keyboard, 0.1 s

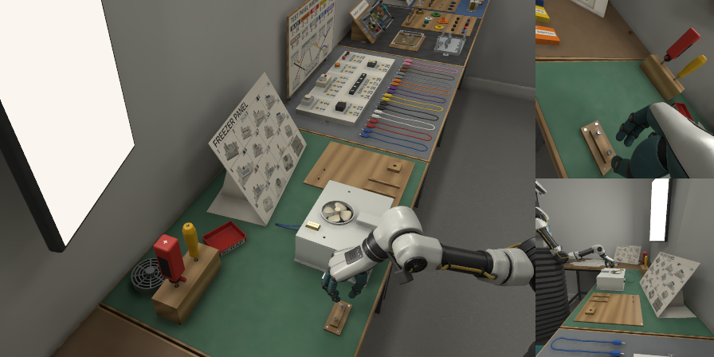R 149 865 608, 0 100 0, -100 0 -5, 20, tips 15 29 125, 24 64 125, 6 64 125, -10 40 66, -21 39 60. Base. Camera 927, -2 64 76, 100 3 0

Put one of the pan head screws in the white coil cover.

> f7
